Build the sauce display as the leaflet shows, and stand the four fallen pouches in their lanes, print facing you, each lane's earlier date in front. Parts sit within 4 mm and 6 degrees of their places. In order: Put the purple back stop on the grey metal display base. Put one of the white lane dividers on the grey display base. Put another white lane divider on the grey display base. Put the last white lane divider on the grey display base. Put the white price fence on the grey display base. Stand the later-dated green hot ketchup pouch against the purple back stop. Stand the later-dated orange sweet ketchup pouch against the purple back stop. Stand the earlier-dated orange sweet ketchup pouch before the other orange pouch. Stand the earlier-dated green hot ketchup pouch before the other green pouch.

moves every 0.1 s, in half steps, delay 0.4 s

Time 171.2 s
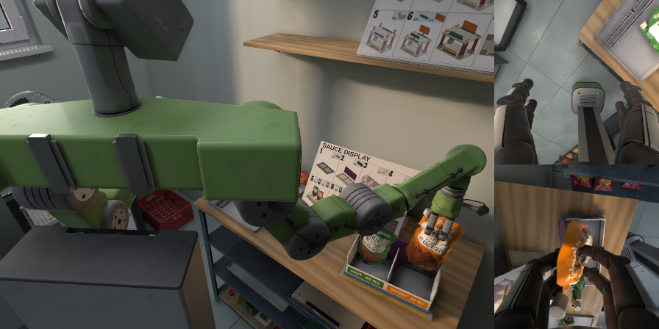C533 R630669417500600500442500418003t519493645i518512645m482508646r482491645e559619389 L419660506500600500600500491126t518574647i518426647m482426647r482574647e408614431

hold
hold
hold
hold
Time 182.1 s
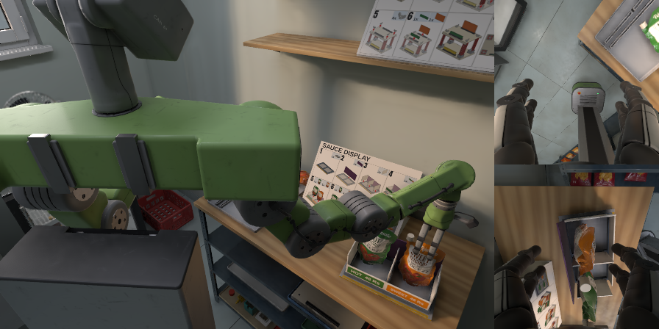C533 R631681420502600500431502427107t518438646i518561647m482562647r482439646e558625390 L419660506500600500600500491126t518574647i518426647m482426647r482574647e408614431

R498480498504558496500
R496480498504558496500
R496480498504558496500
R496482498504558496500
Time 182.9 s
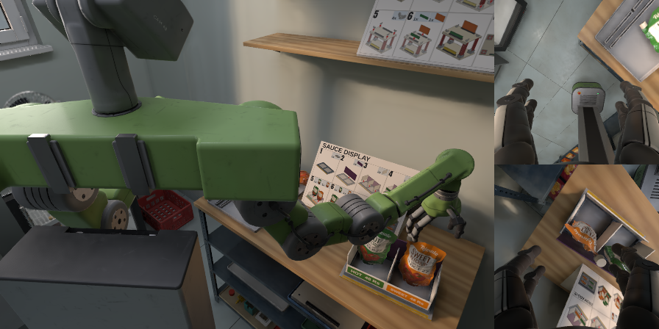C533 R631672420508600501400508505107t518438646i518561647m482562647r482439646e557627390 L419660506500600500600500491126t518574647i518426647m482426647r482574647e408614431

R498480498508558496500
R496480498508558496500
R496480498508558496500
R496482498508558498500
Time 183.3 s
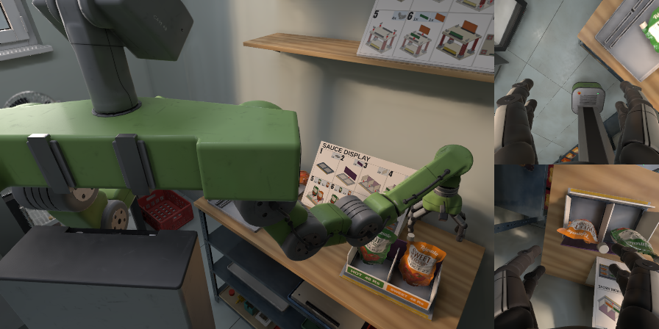C533 R631669420511599502412509547107t518438646i518561647m482562647r482439646e556628390 L419660506500600500600500491126t518574647i518426647m482426647r482574647e408614431

R496480498510558499500
R496480498510558497500
R496480498510558497500
R496480498510558499500
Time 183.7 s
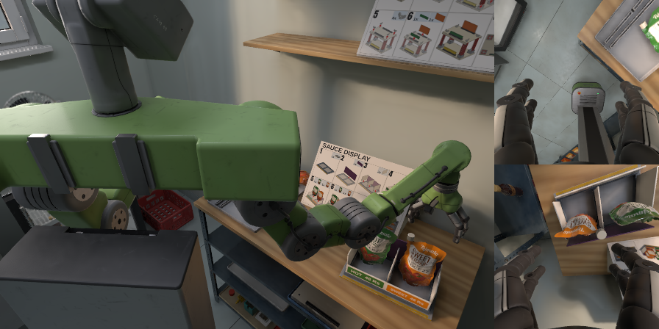C533 R631665420514599502440507580107t518438646i518561647m482562647r482439646e555630390 L419660506500600500600500491126t518574647i518426647m482426647r482574647e408614431

R494480500512558499500
R494480500512558497500
R494482498512558497500
R496480498512558499500
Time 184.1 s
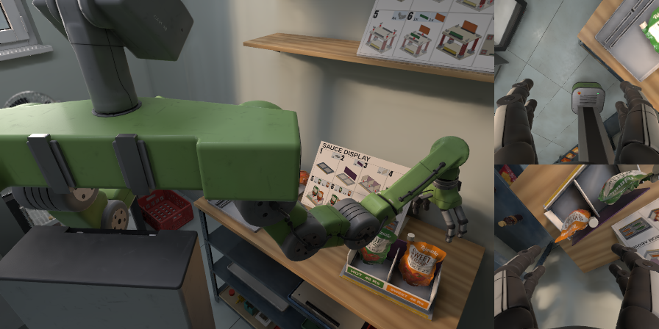C533 R631662420517598503478501598107t518438646i518561647m482562647r482439646e555631390 L419660506500600500600500491126t518574647i518426647m482426647r482574647e408614431

R496480498514558499500
R496480498514558499500
R494482498514558499500
R494480498514556497500
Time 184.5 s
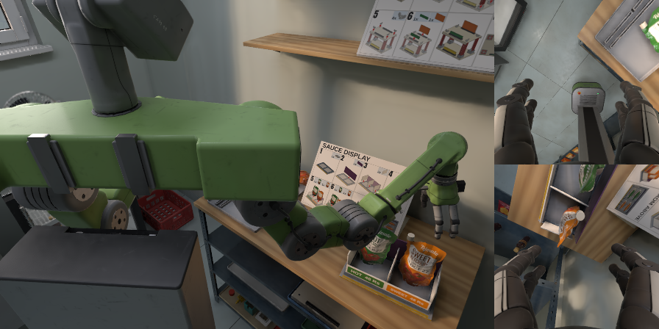C533 R630658420520598504521492597107t518438646i518561647m482562647r482439646e554632390 L419660506500600500600500491126t518574647i518426647m482426647r482574647e408614431

R492484498514556497500
R492492498514554499500
R492502500512548499500
R494514500510536499500
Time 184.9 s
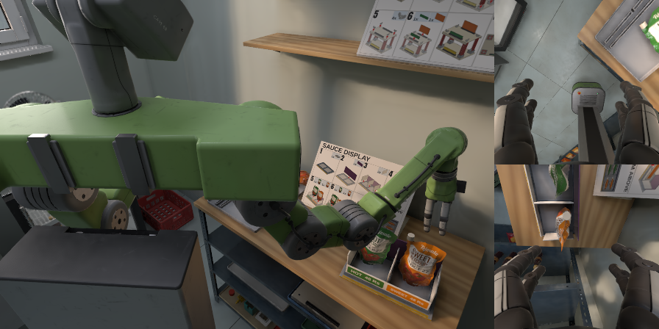C533 R630654420523597504559482579107t518438646i518561647m482562647r482439646e555632390 L419660506500600500600500491126t518574647i518426647m482426647r482574647e408614431

R496520498508526500500
R498512498504514500500
R498502498
hold
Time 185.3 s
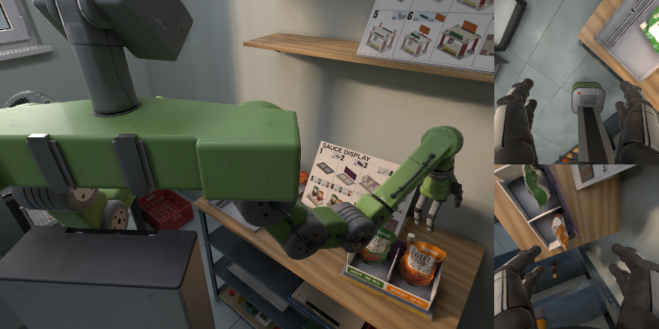C533 R629654421526596504583475550107t518438646i518561647m482562647r482439646e554634390 L419660506500600500600500491126t518574647i518426647m482426647r482574647e408614431

hold
hold
hold
R496500496
hold
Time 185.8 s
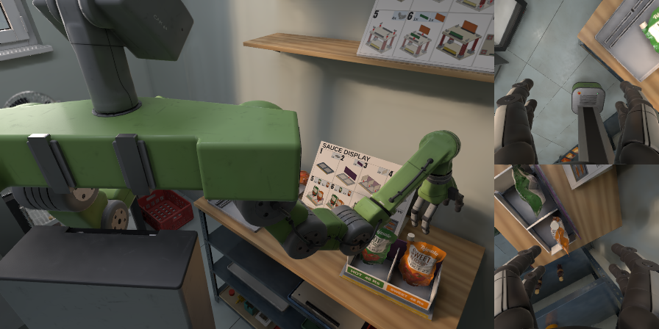C533 R629656421526596504587474542107t518438646i518561647m482562647r482439646e553637390 L419660506500600500600500491126t518574647i518426647m482426647r482574647e408614431

R496498498
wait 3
B503501502
B509503505
B516505509
B523508513
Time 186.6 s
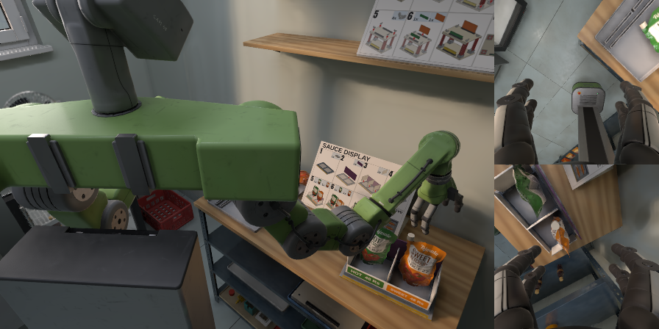C533 R629656421526596504587474542107t518438646i518561647m482562647r482439646e553637390 L419660506500600500600500491126t518574647i518426647m482426647r482574647e408614431

B529511516
B534513519
B539514523
B543516526
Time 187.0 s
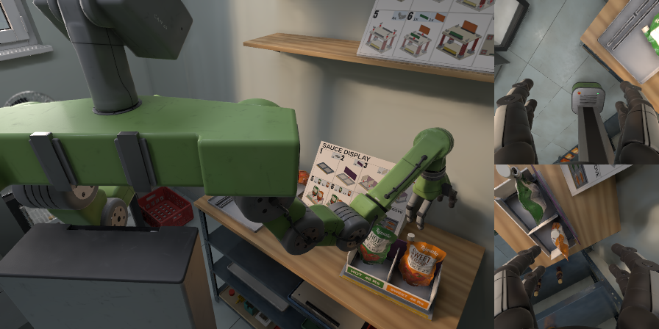C533 R627656428526596505586474544107t518438646i518561647m482562647r482439646e551637395 L415660509500600500600500493126t518574647i518426647m482426647r482574647e406614434

B547518528
B550519529
B553520530
B554521531
